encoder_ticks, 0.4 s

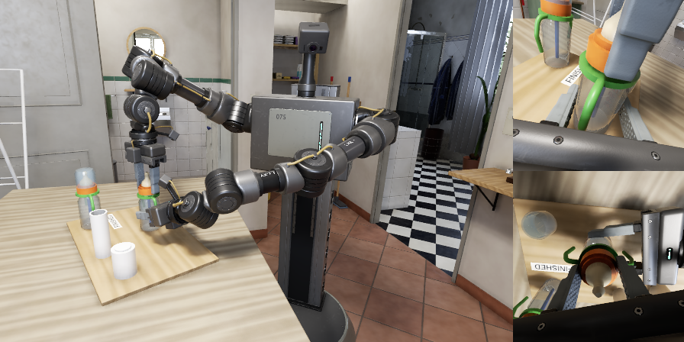R joints 125 35 -121 99 -76 26 161, 535 -309 133, 0 0 -100, 21 98 0, 49. L joints 75 -20 -76 33 -44 37 -138, 536 -307 61, -26 -92 -29, -96 27 1, 53. Torso joints 649. Base. Camera 1174 254 428, -89 -35 -29, -37 93 2
3470,2449,667,3173,1181,2346,3882,49,2902,1823,1182,2425,1542,2468,477,53,649,0,0,2048

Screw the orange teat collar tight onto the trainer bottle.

3470,2449,667,3171,1179,2347,3886,60,2901,1822,1182,2425,1543,2466,476,45,649,0,0,2048
